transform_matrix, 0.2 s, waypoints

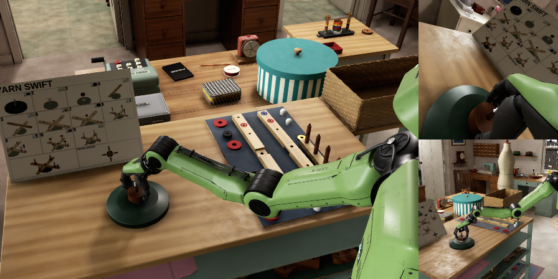R 709 -316 51, 0 -1 -100, 94 -35 1, 46, tips 15 16 124, 24 78 125, 6 77 126, -10 43 55. Base. Camera 208 494 947, 26 -75 -60, -94 -33 1
matrix: 0.350 0.937 0.002 0.709 0.937 -0.350 -0.013 -0.316 -0.011 0.007 -1.000 0.051; gripper: 0.046; thumb: 0.015 0.016 0.124; index: 0.024 0.078 0.125; middle: 0.006 0.077 0.126; ring: -0.010 0.043 0.055
base: 0.000 0.000 0.000

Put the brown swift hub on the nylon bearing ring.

matrix: 0.351 0.936 0.000 0.709 0.936 -0.351 -0.013 -0.314 -0.012 0.005 -1.000 0.051; gripper: 0.045; thumb: 0.015 0.015 0.124; index: 0.024 0.079 0.125; middle: 0.006 0.078 0.125; ring: -0.010 0.042 0.056
